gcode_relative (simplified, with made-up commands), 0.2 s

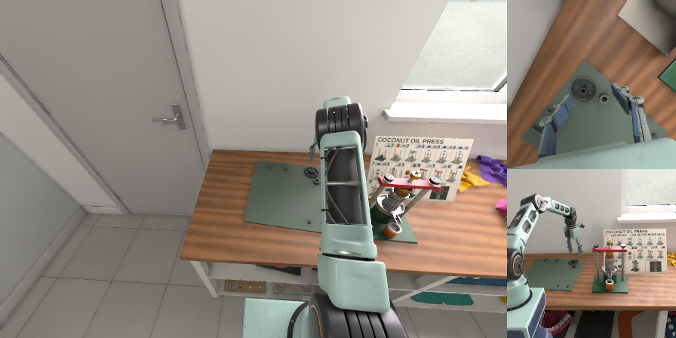R 694 -145 104, 6 -5 -100, -64 -76 0, 89. Base. Camera 1 140 737, 70 4 -71, 6 -100 0

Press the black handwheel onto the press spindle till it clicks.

G91 G1 X10.9 Y16.1 Z-18.2 A-0.1 B-0.2 C4.5 S89.2
